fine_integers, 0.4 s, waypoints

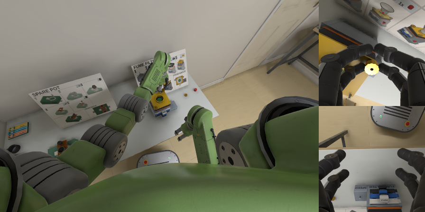R 233 -191 179, 0 0 -100, -26 97 0, 79, tips 18 -48 147, 18 47 146, -18 48 147, -18 -48 147. L 573 -104 161, -1 0 -100, 68 -73 -1, 1, tips 19 11 144, 18 -6 142, -18 -17 146, -18 18 146. Base. Camera 95 -12 856, 44 -7 -89, -17 -99 0
23269,-19077,17894,-4066,31104,35,7923,1842,-4781,14687,1842,4742,14636,-1842,4838,14701,-1842,-4813,14666,57297,-10439,16065,-29191,-11470,80,108,1879,1083,14365,1842,-626,14212,-1842,-1744,14601,-1842,1819,14592,0,0,0

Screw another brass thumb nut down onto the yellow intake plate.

23272,-19001,17897,-4061,31023,-17,7958,1842,-4852,14765,1842,4776,14635,-1842,4829,14708,-1842,-4773,14667,57795,-11929,16135,-31320,1938,37,0,1869,690,14118,1842,-73,13893,-1842,21,13854,-1842,71,13840,0,-18,0
